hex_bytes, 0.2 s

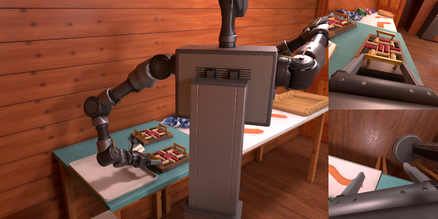R 530 480 1401, 0 100 0, -31 0 -95, 110. L -72 715 1340, 73 33 60, 64 0 -77, 99. Base. Camera 766, 0 32 95, 100 1 0

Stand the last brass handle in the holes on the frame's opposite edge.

80080080080080080000081A7FD7F68027F4805000800800800
